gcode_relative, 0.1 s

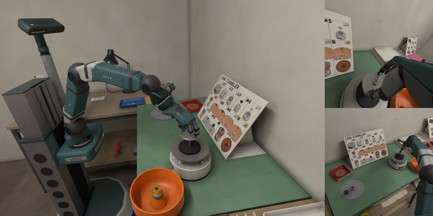R 635 -303 180, 25 19 -95, 61 -80 0, 33, tips 15 13 125, 15 78 125, 6 44 63. Camera 519 -873 575, 3 90 -44, 99 -7 -8

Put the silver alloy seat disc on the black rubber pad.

G91 G1 X-0.1 Y0.0 Z-6.9 A0.0 B0.0 C0.0 S18.0
